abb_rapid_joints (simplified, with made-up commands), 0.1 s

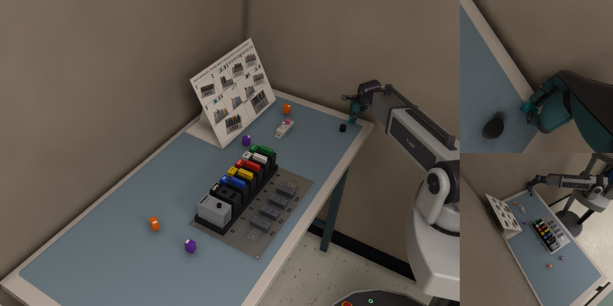R joints 67 80 121 -14 -46 24, 306 -655 36, 0 0 -100, 10 -99 0, 17, tips 15 31 122, 23 64 123, 6 63 123, -9 31 78, -18 32 70. Torso joints 698. Base. Camera 448 968 1142, 18 -74 -65, -97 -24 1
MoveAbsJ [67.1,80.3,121.0,-14.3,-45.6,24.0], v10, fine, tool0;
g_MoveTo 17.4;
Set_thumb [15.3,31.2,121.7];
Set_index [23.4,64.1,122.9];
Set_middle [6.1,63.1,122.8];
Set_ring [-8.6,31.2,78.3];
Set_little [-18.1,32.3,70.3];
Set_torso [698.0];
Set_base [0.0,0.0,0.0];

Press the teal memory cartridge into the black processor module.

MoveAbsJ [67.1,79.8,121.8,-14.4,-45.1,24.2], v60, fine, tool0;
g_MoveTo 10.8;
Set_thumb [15.2,34.2,121.7];
Set_index [23.4,60.1,121.9];
Set_middle [6.1,59.2,122.8];
Set_ring [-8.7,31.2,78.1];
Set_little [-18.3,32.9,70.8];
Set_base [-0.1,0.0,0.0];
